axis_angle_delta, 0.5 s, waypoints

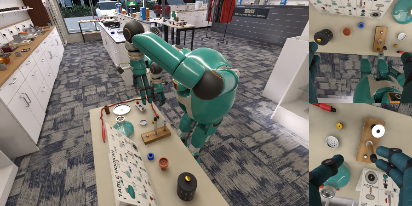R 300 -31 261, 1 0 -100, -27 96 0, 51, tips 0 -36 146, 12 32 147, -12 32 147. L 463 171 493, 0 0 -100, 0 -100 0, 126, tips 0 75 145, 12 -74 147, -12 -74 147. Base. Camera 614 698 818, -30 -76 -58, -92 40 -4

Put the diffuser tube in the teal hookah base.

right position: -3.0 4.5 -12.0; rotation: 0.22 -0.07 0.97 2.5; gripper: 5.3; thumb: 0.0 0.0 0.0; index: 0.0 0.2 0.0; middle: 0.0 0.2 0.0
left position: 0.0 0.0 0.0
base: 0.0 0.0 0.0
